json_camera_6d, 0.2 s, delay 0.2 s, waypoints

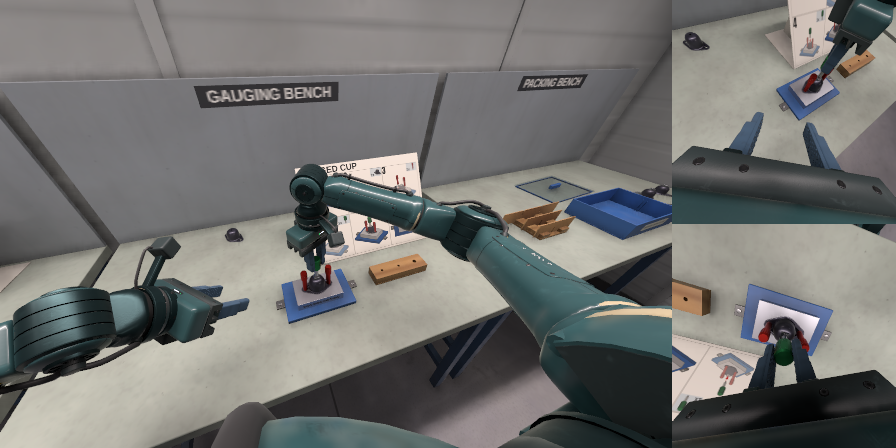R -49 93 540, 0 80 60, -66 45 -60, 23. L -200 137 416, 30 17 94, 90 26 -34, 56. Base. Camera 1374, 0 -80 -60
{"right": {"position": [-0.049, 0.093, 0.540], "rotation": [0.753, 0.398, -0.524, -0.658, 0.455, -0.601], "gripper": 0.023}, "left": {"position": [-0.200, 0.137, 0.416], "rotation": [0.304, -0.950, 0.077, 0.903, 0.261, -0.340], "gripper": 0.056}, "base": [0.000, 0.000, 0.000]}

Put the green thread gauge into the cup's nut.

{"right": {"position": [-0.050, 0.095, 0.542], "rotation": [-0.041, 0.603, -0.796, -0.999, -0.029, 0.029], "gripper": 0.000}, "left": {"position": [-0.200, 0.137, 0.416], "rotation": [0.308, -0.948, 0.080, 0.899, 0.263, -0.349], "gripper": 0.056}, "base": [0.000, 0.000, 0.000]}
